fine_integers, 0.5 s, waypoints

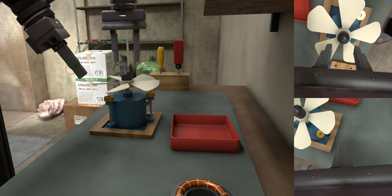R 399 -140 1043, 49 21 -85, 38 -93 -1, 0. L 458 15 1056, 0 0 -100, -99 -16 0, 44. Base. Camera 656 -604 1131, -22 93 -29, 98 22 -3
39948,-13976,104344,-28609,-5581,-8183,0,45764,1452,105601,-23859,20381,18,4447,0,0,0

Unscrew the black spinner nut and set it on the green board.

39959,-13932,104391,-28617,-5594,-8186,39,45678,59,105330,-23182,21157,16,4447,39,24,2
